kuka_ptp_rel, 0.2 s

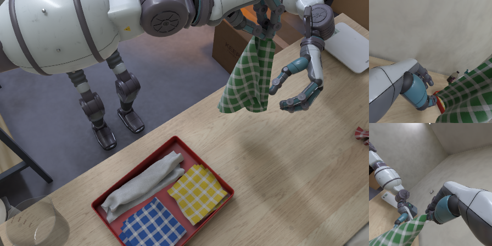R joints 137 28 -92 95 113 -25 -21, 749 198 1304, 35 48 -81, 7 84 53, 0, tips 19 52 154, 30 62 155, 7 62 154. L joints 99 66 -76 89 144 -36 7, 808 275 1063, -9 -91 -41, -100 9 0, 30, tips 21 -33 153, 30 -83 154, 6 -83 154. Torso joints 429. Base. Camera 1067 -233 1790, -41 29 -87, 58 81 0

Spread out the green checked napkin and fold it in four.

L: GRIP(30.0)
